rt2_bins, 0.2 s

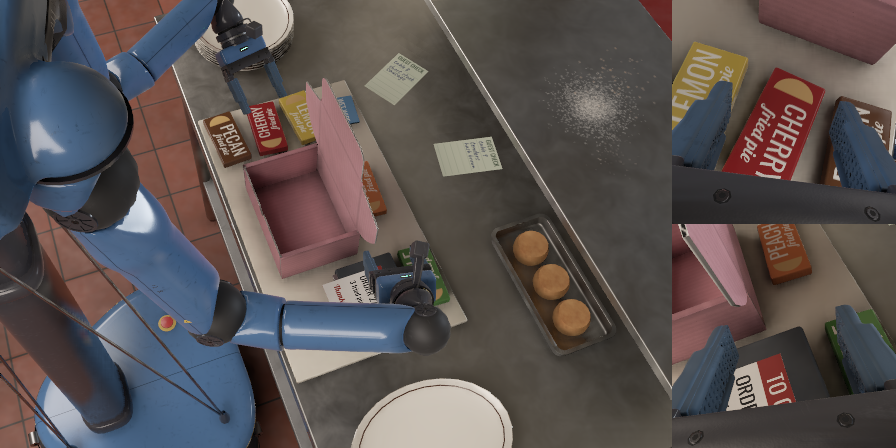R 504 -224 137, 17 82 -54, 98 -21 -2, 73. L 418 218 97, 15 -76 -63, -98 -20 0, 73. Base. Camera 141 -751 1327, 22 45 -86, 93 -37 4

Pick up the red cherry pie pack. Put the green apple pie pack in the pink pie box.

0 158 124 119 118 130 138 57 129 131 124 128 127 125 57 128 128 128
